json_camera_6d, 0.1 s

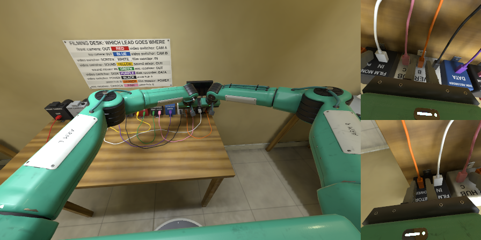R 175 -68 816, -3 37 93, -100 6 -5, 23. L 40 -63 807, -3 36 93, -100 5 -6, 23. Base. Head -4 43. Camera 561, 0 -73 -69
{"right": {"position": [0.175, -0.068, 0.816], "rotation": [0.072, 0.926, -0.371, -0.997, 0.056, -0.054], "gripper": 0.023}, "left": {"position": [0.040, -0.063, 0.807], "rotation": [0.071, 0.930, -0.362, -0.997, 0.054, -0.057], "gripper": 0.023}, "base": [0.000, 0.000, 0.000], "head": [-0.070, 0.751]}

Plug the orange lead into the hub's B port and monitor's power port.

{"right": {"position": [0.175, -0.070, 0.812], "rotation": [0.072, 0.926, -0.371, -0.997, 0.056, -0.054], "gripper": 0.023}, "left": {"position": [0.040, -0.065, 0.800], "rotation": [0.071, 0.929, -0.363, -0.997, 0.054, -0.057], "gripper": 0.023}, "base": [0.000, 0.000, 0.000], "head": [-0.071, 0.751]}
